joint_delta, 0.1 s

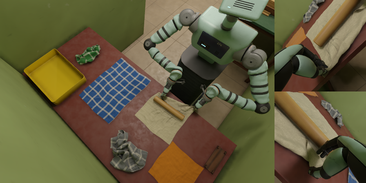R joints 50 35 -75 115 42 -101 118, 414 -52 30, 6 0 -100, 100 7 6, 36, tips 12 15 104, 18 64 105, 3 64 105. L joints 26 56 -57 136 39 -99 107, 352 181 44, 0 0 -100, -100 0 0, 0, tips 12 -37 104, 18 -40 105, 3 -36 105. Torso joints 266. Base. Camera 927 111 1178, -30 -27 -91, -68 73 1

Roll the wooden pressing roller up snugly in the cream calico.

R492489496480485505505499t500500500i501500500m500500500 L500500500500500500501500t506467479i496523486m502511493 B500500500
